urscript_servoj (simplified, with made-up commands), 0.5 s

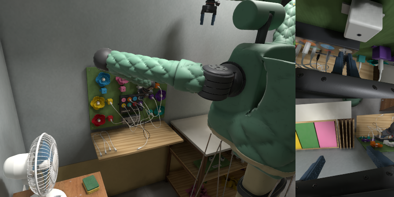R joints -18 135 40 101 -46 93 -144, 659 -338 883, 0 0 -100, 0 100 0, 110. L joints 96 35 -121 107 40 -51 -91, 845 98 292, 62 -10 -78, -16 -99 0, 11. Torso joints 902. Base. Camera -402 910 906, 76 -53 -38, -56 -83 5
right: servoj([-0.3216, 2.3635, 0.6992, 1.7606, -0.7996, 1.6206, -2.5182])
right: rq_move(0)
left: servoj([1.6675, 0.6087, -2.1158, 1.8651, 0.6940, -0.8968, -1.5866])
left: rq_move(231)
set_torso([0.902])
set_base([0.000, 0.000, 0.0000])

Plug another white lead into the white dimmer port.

right: servoj([-0.3240, 2.3644, 0.6990, 1.7582, -0.7998, 1.6203, -2.5197])
left: servoj([1.6639, 0.6047, -2.1140, 1.8540, 0.6880, -0.8930, -1.5866])
left: rq_move(207)
set_base([0.000, 0.000, -0.0001])
